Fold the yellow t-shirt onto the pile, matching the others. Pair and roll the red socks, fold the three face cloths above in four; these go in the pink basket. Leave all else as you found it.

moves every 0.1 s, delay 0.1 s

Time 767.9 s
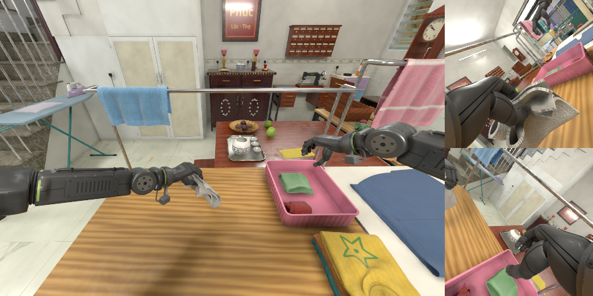C532 R573576360486595527455469584036t513515605i518563605m503563605r489564602l477565591e622543261 L478604361540585534435553445007t512472604i518452606m508454607r489457602l477460592e395548288 E500532

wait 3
R499499499
Le501500501
L501499500500500500500e502501502
L503498505499501501500
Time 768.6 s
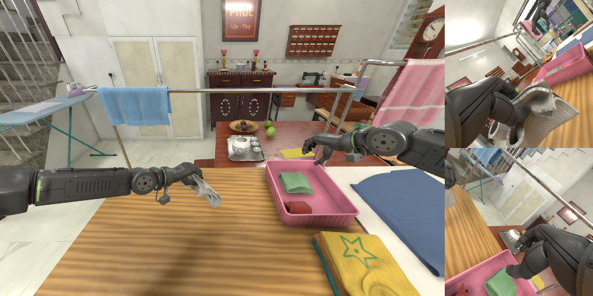C532 R573576361486595527456469584036t513515605i518563605m503563605r489564602l477565591e622543262 L478604361541585534435553445007t512472604i518452606m508454607r489457602l477460592e395548288 E500532

L505496513498501503500e502524506
Re498497503 L506494522496502506500e507533509
L509492526495501507500
L512490526495500506500
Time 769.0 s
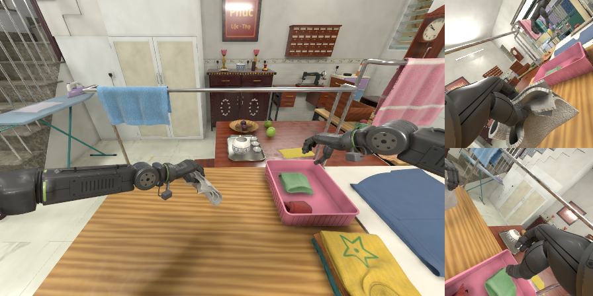C532 R573575361486595527456469584036t513515605i518563605m503563605r489564602l477565591e622543262 L479602364539587532433550445007t512473604i518452606m508454607r489457602l477460592e396552289 E500532

L516489523495498505500
L522488520497494503500
L526486518498492502500
L528486515499490501500e537462518
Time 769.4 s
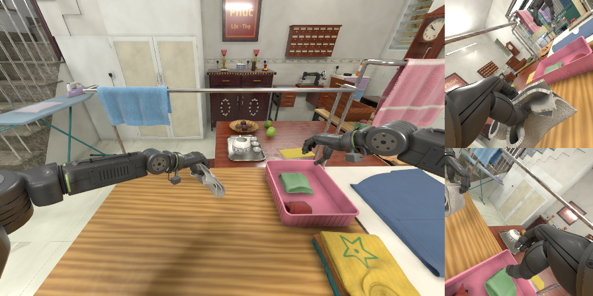C532 R573576361486595527456469584036t513515605i518563605m503563605r489564602l477565591e622542262 L483600372533591527431542442007t512473604i518452606m508454607r489457602l477460592e402554295 E500532

L529485513500490501500e534475516
L529484511500489501500
L529484509501488500500
L528484508501486499500
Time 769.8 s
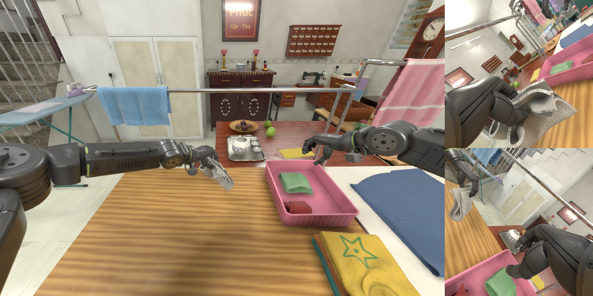C532 R573576361486595527456469584036t513515605i518563605m503563605r489564602l477565591e622542262 L492596377529591529436541435007t512473604i518452605m508454607r489457602l477460592e412545300 E500532

L527484507502484498500
L526483507503483498500
L526483506503483498500
L525483505503484498500
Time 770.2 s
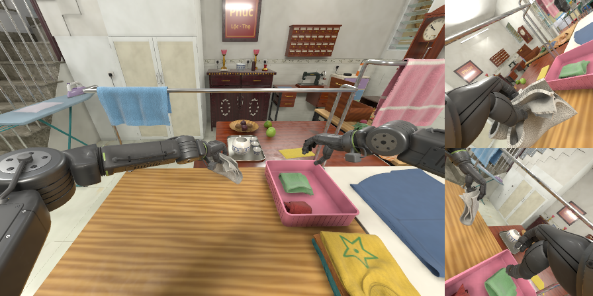C532 R573576361486595527456469584036t513515605i518563605m503563605r489564602l477565591e622542262 L501592380524591534447542426007t511473604i518453605m508454607r489457602l477460592e418549303 E500532

L525483504503484498500
L524484503503484498500
L523483502504484498500e531499508
L522483502505484498500e532496507
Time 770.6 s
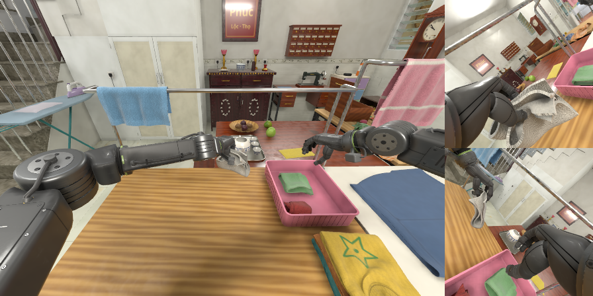C532 R573576361486595527456469584036t513515605i518563605m503563605r489564602l477565591e622542262 L509587382520590540461544420007t510473604i518453605m508454607r489456602l477460592e426552306 E500532

L521483502505485498500e532497506
L521484502505485498500e534496505
L520484501505485499500e535496504
L520483501505484499500
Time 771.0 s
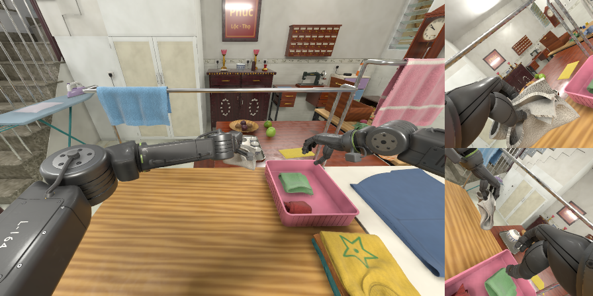C532 R573576361486595527456469584036t513515605i518563605m503563605r489564602l477565591e622542262 L515582383514587547475549416007t509473604i518453605m508454607r489456602l477460592e435550308 E500532

L518484501505485499500t508466484
L515486500504487499500
L510489500503491499500
L505493499502494499500
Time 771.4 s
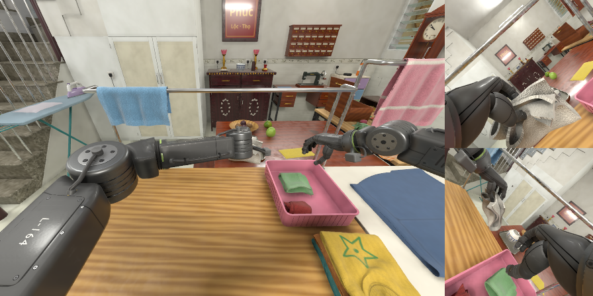C532 R573576361486595527456469584036t513515605i518563605m503563605r489564602l477565591e622542262 L521577384507585552489553416007t508473604i518453605m508454607r489456602l477460592e445549309 E500532

Li499518492
hold
L499499499
L499499499501500500500m496514493
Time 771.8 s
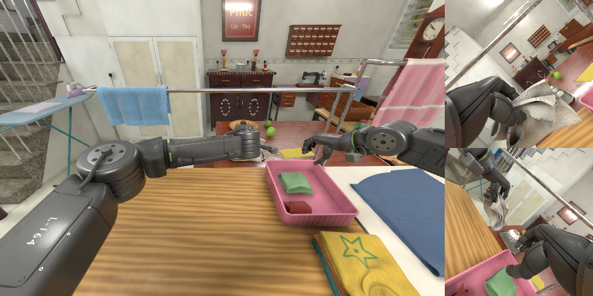C532 R573576361486595527456469584036t513515605i518563605m503563605r489564602l477565591e622542262 L523576384505584554493554416007t508473604i517454605m508454607r489456602l477460592e449549309 E500532

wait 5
L498499499
hold
hold
hold
hold
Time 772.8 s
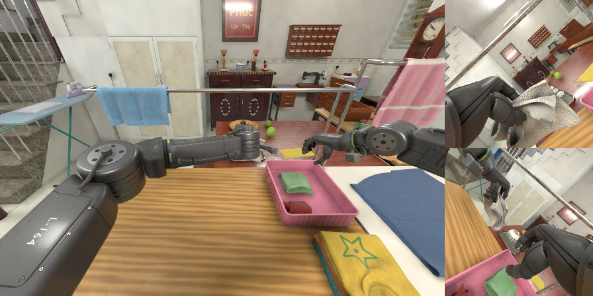C532 R573576361486595527456469584036t513515605i518563605m503563605r489564602l477565591e622542262 L523576384505584554493555417007t508474604i517454605m508454607r489456602l477460592e449549309 E500532

B500497500
B500489500
B501478500
B501467499
B501458499
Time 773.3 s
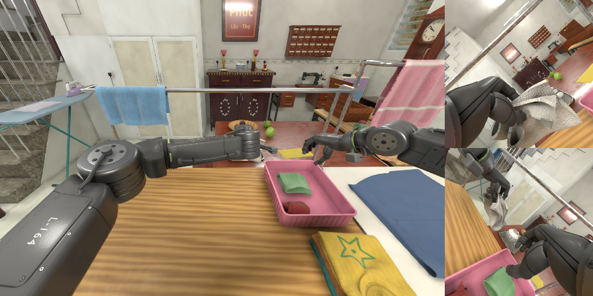C532 R573575361486595527455469584036t513515605i518563605m503563605r489564602l477565591e624542262 L523576384506584554493555417007t508474604i517454605m508454607r489456602l477460592e451549309 E500532

B501451499
B501445499
B501441499
B502440499
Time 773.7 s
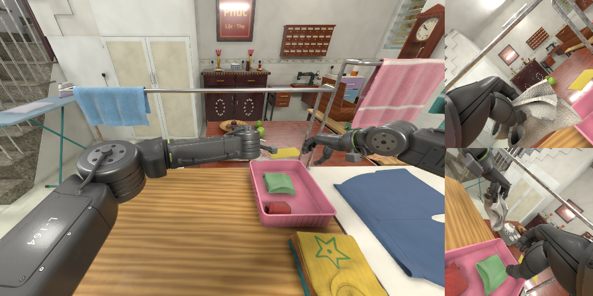C532 R573576361486595527456469584036t513515605i518563605m503563605r489564602l477565591e622542262 L523576384505584554493555416007t508474604i517454605m508454607r489456602l477460592e449549309 E500532

B502441499
B502444499
B501449500
B501457500
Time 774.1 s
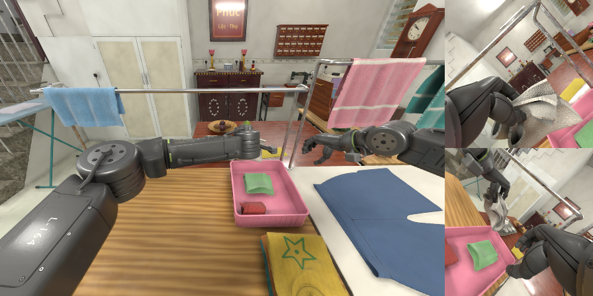C532 R572576361486595527456469584036t513515605i518563605m503563605r489564602l477565591e621542262 L522576384505584554493555416007t508474604i517454605m508454607r489456602l477460592e448549309 E500532

B501466499
B501476499
B500486500
hold
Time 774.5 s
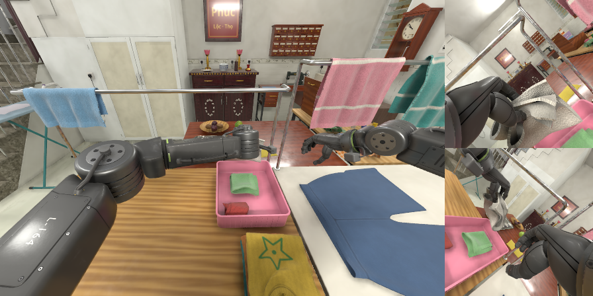C532 R572576361485595527456469584036t513515605i518563605m503563605r489564602l477565591e620542262 L522576384505584554493555417007t508474604i517454605m508454607r489456602l477460592e447549309 E500532

hold
hold
hold
hold
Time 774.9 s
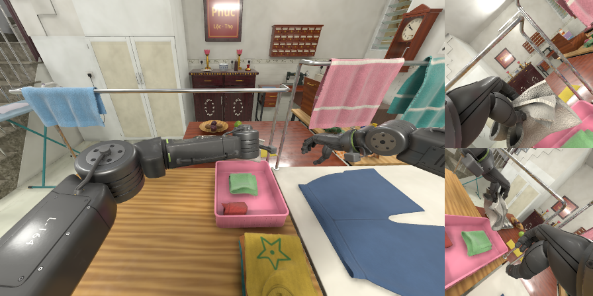C532 R572576361486595527455469584036t513515605i518563605m503563605r489564602l477565591e622542262 L522576384505584554493555417007t508474604i517454605m508454607r489456602l477460592e449549309 E500532

hold
R498500499 L499500499
R497505498e499506502 L497505499e501507500
R498513498e499514502 L497513499e501515500
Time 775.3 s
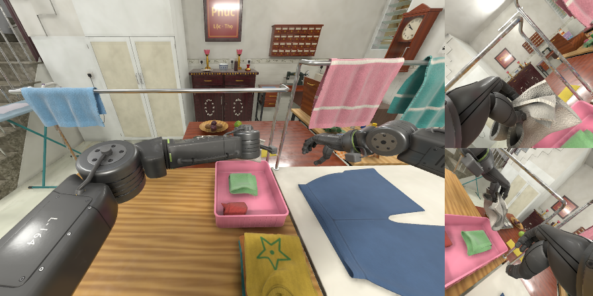C532 R573576361486595527456469584036t513515605i518563605m503563605r489564602l477565591e621542262 L522576384505584554493555416007t508474604i517454605m508454607r489456602l477460592e448549309 E500532

R499523499e499523502 L498523499e501524500
R500531499e500529502 L500531499e502531500
R499532499e500529502 L500532499e502532500
R499529499e500528502 L499529498e502530500
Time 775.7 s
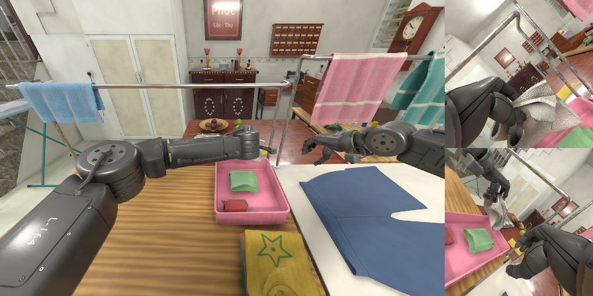C532 R573577361486595527456469584036t513515605i518563605m503563605r489564602l477565591e622542262 L522577385505584554493555417007t508474604i517454605m508454607r489456602l477460592e449549309 E500532

R498526498e499526502 L498526498e501528500
R498527498e499527502 L498527498e501529500
R498526498e499528502 L499527499e502529500
R499527499e499528502 L499527499e502529500
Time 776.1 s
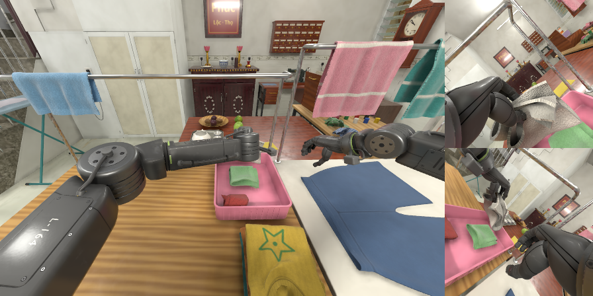C532 R573578361486595527456469584036t513515605i518563605m503563605r489564602l477565591e622543262 L522578384505584554493555417007t508474604i517454605m508454607r489456602l477460592e448550309 E500532

R499524499e499528502 L499524499e502527500
R499518499e499523502 L499518499e502523499
hold
hold
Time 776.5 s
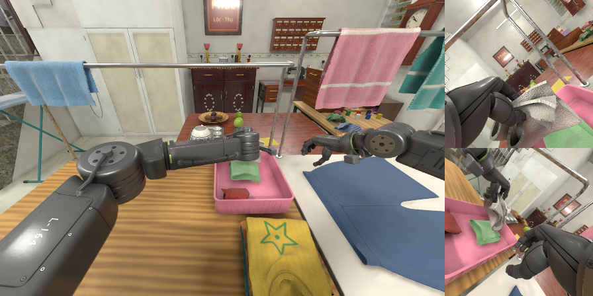C532 R572577360486595527456469584036t513515605i518563605m503563605r489564602l477565591e622543262 L522577384505584554493555416007t508474604i517454605m508454607r489456602l477460592e448549309 E500532

hold
hold
hold
hold
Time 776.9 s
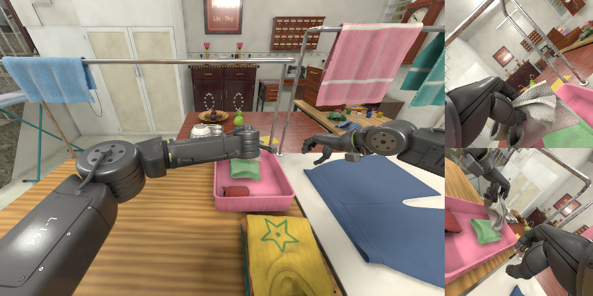C532 R572576361486595527456469584036t513515605i518563605m503563605r489564602l477565591e622542262 L522576385505584554493555417007t508474604i517454605m508454607r489456602l477460592e449549309 E500532

L499500501
L500501504
L501503509
L502504513
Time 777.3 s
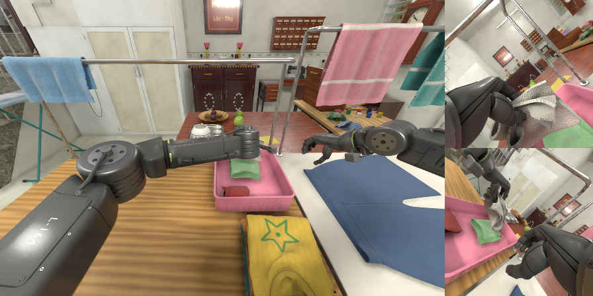C532 R572576361486595527456469584036t513515605i518563605m503563605r489564602l477565591e622542262 L522576385505584554493555416007t508474604i517454605m508454607r489456602l477460592e449549309 E500532

L502506516
L502507516
L503507516
L502507516501499500500
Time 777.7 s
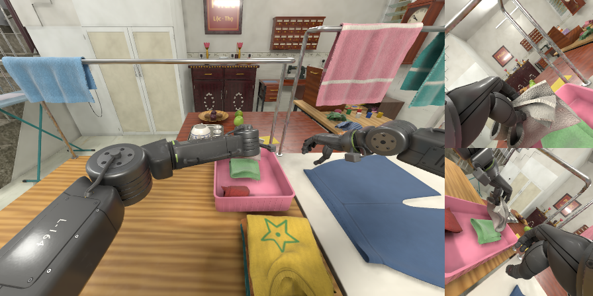C532 R572576361486595527456469584036t513515605i518563605m503563605r489564602l477565591e622542262 L523578390505584554493554416007t508474604i517454605m508454607r489456602l477460592e452551309 E500532

L502508515e518514499
L503510515e519517498
L503512514500499500500
L503512514
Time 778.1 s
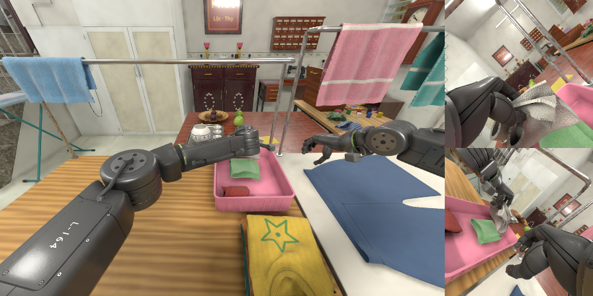C532 R572576361486595527456469584036t513515605i518563605m503563605r489564602l477565591e622542262 L525581395505584554493555416007t508474604i517454605m508454607r489456602l477460592e457554309 E500532

L502512513
L501512512501499500500
L501513512
L500513512
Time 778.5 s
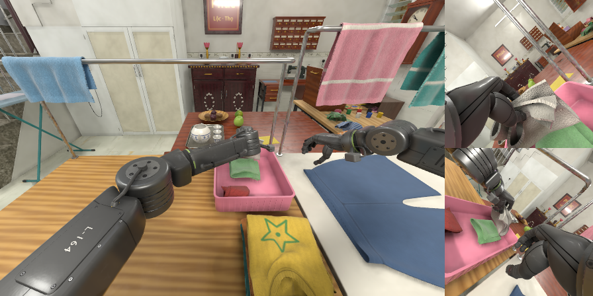C532 R572576361486595527456469584036t513515605i518563605m503563605r489564602l477565591e621542262 L526585400504584554494554416007t508474604i517454605m508454607r489456602l477460592e463558308 E500532

L500513513
L499514512500499500500
L499514509
L498515503
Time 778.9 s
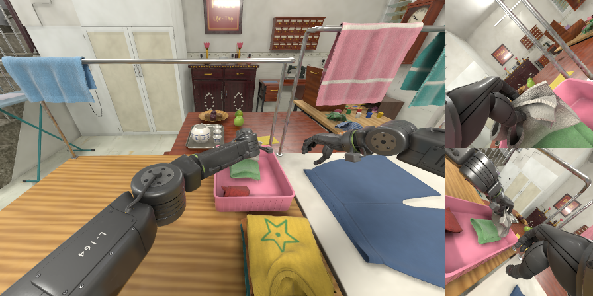C532 R572576361486595527456469584036t513515605i518563605m503563605r489564602l477565591e621542262 L526589404504584554494554416007t508474604i517454605m508454607r489456602l477460592e470561306 E500532

L498516497
L498516492
L498515490499500500500
L499515487498500500500
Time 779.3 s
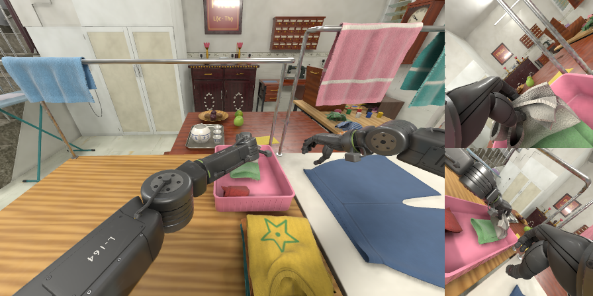C532 R572576361486595527456469584036t513515605i518563605m503563605r489564602l477565591e621542262 L526594405503584554494554416007t508474604i517454605m508454607r489456602l477460592e472563305 E500532

L499513485497500500500
L500511484497500500500
L499508484497500500500
L499506486
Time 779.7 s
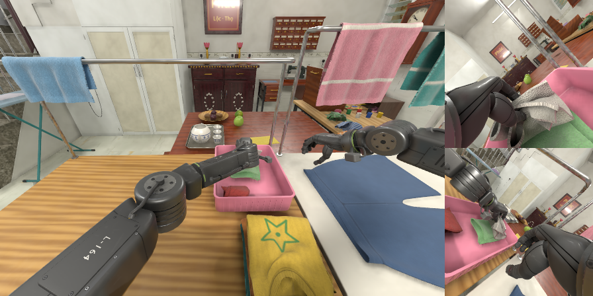C532 R572576361486595527456469584036t513515605i518563605m503563605r489564602l477565591e621542262 L526599401503585552494552415007t508474604i517454605m508454607r489456602l477460592e468565306 E500532

Lt509465483
hold
L499500497
hold
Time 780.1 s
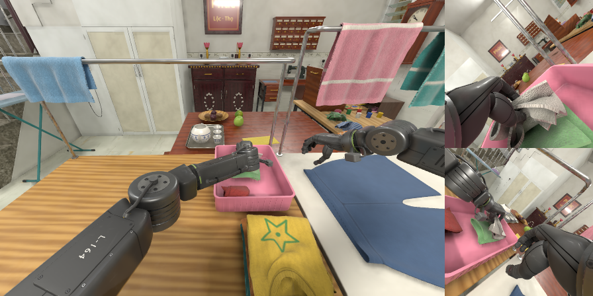C532 R572576361486595527456469584036t513515605i518563605m503563605r489564602l477565591e622542262 L526600398503586551494551414007t507474604i517454605m508454607r489456602l477460592e465566307 E500532

hold
L499500497499499500500
L499500495
L499501492498499499500e497497500
L499501490497500499500
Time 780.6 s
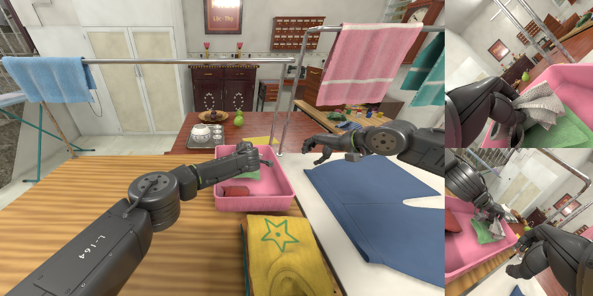C532 R572576361486595527456469584036t513515605i518563605m503563605r489564602l477565591e621542262 L526601397503587550494550414007t507474604i517454605m508454607r489456602l477460592e465566307 E500532

L498502489i500517492
L499502488497500500500
L499503488497500500500
L499504488497499500500i500517492m497514493
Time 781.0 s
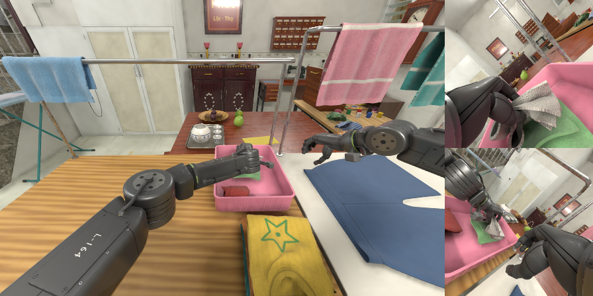C532 R572576361486595527456469584036t513515605i518563605m503563605r489564602l477565591e622542262 L526602394503588547495548412007t507474604i516455605m508454607r489456602l477460592e463565307 E500532

L499505489497499500500
L499506490497500500500
L499506491497500500500t509463483i499519492m504515493e498509499
L499505493e499510499
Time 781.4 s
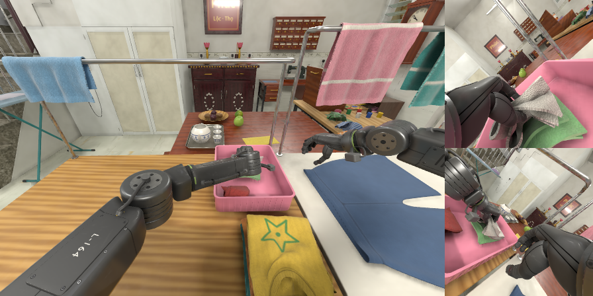C532 R572576361486595527456469584036t513515605i518563605m503563605r489564602l477565591e621542262 L526604391503589545495545411007t507474605i517454605m500455607r489457602l476460592e461565308 E500532

L499503495i499519491
Lt509461482i498519491m504515493
hold
Lm504515492
